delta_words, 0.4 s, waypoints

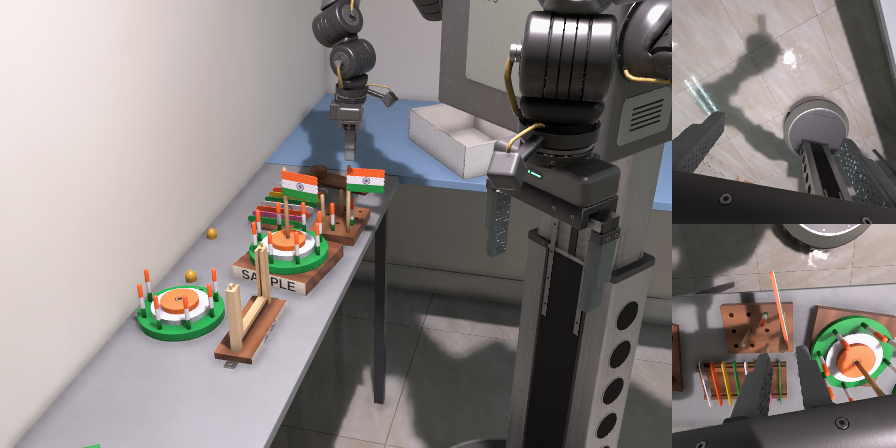R 18 683 1601, -4 100 1, -10 1 -99, 24. L 190 403 652, 0 100 0, -56 0 83, 110. Base. Camera 908, -1 47 88, 100 2 0

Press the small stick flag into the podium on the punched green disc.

R right 2 down 7 away 1 tipaway 0 L left 1 B500500500
